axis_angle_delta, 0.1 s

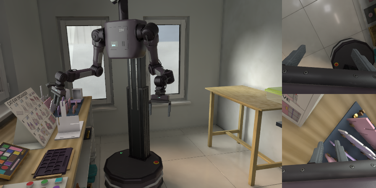R 418 -388 862, 9 -30 -95, -9 -95 30, 26. L 245 370 833, 17 3 -99, 17 -99 0, 110. Base. Camera 1380 892 1251, -84 -49 -22, -49 87 -3

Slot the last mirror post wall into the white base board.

right position: -0.7 -3.4 0.6; rotation: -0.04 -0.19 -0.98 15.8
left position: 0.0 0.0 0.0; rotation: -1.00 0.09 0.02 0.1
base: 0.0 0.0 0.0
